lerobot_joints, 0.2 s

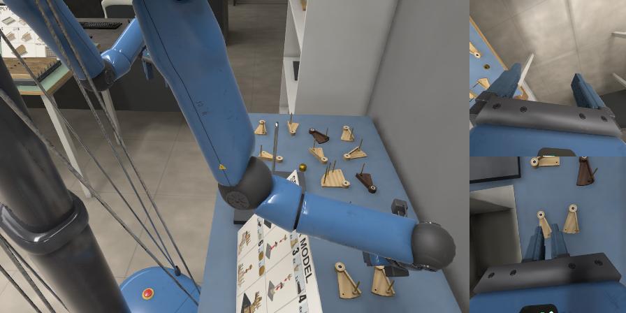R joints 72 11 75 28 -97 71, 297 -549 896, 38 30 -87, 61 -79 0, 16. L joints 18 18 90 0 -108 -18, 515 359 998, 0 0 -100, 0 100 0, 94. Torso joints 831. Base. Camera -225 -547 1544, 62 46 -64, 59 -81 -2
{"right_j1.pos": 71.9, "right_j2.pos": 11.3, "right_j3.pos": 75.2, "right_j4.pos": 27.5, "right_j5.pos": -96.6, "right_j6.pos": 71.0, "right_grip.pos": 17, "left_j1.pos": 18.3, "left_j2.pos": 17.6, "left_j3.pos": 90.1, "left_j4.pos": 0.0, "left_j5.pos": -107.7, "left_j6.pos": -18.3, "left_grip.pos": 100, "t1.pos": 831.4, "forward.pos": 0.0, "left.pos": 0.0, "turn_left.pos": 0.0}

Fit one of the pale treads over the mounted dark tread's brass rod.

{"right_j1.pos": 72.9, "right_j2.pos": 12.1, "right_j3.pos": 64.8, "right_j4.pos": 27.8, "right_j5.pos": -88.1, "right_j6.pos": 66.5, "right_grip.pos": 17, "left_j1.pos": 18.3, "left_j2.pos": 17.6, "left_j3.pos": 90.0, "left_j4.pos": 0.0, "left_j5.pos": -107.6, "left_j6.pos": -18.3, "left_grip.pos": 100, "t1.pos": 831.4, "forward.pos": 0.1, "left.pos": 0.0, "turn_left.pos": 0.0}
